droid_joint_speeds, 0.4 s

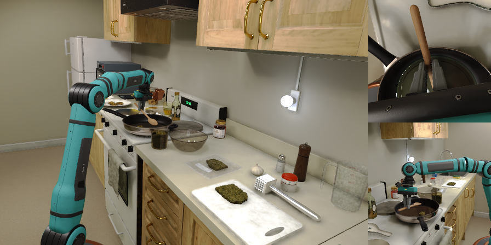R joints -26 13 77 12 81 125, 732 377 1028, 5 26 -97, 98 -17 0, 11. Camera -278 -956 1442, 70 65 -28, 69 -72 6

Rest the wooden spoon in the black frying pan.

[0.00, 0.00, 0.03, 0.00, -0.03, -0.01, 0.93]
